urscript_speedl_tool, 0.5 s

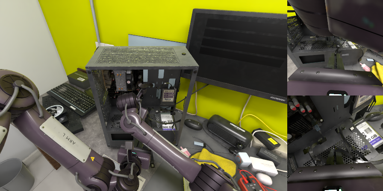R -25 509 488, 15 85 51, 89 11 -44, 5. L -13 504 348, 19 31 93, 98 1 -21, 5. Base. Head 0 38. Camera 681, 0 62 79, 100 0 0

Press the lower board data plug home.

speedl(in_tool([0.023, 0.036, -0.066, 0.14, 0.20, -0.40]), a=5) # right
rq_move(255) # right
speedl(in_tool([-0.005, -0.055, -0.007, 0.00, -0.08, -0.01]), a=5) # left
rq_move(255) # left
set_base([0.000, 0.000, 0.000])
set_head([0.00, 0.00])
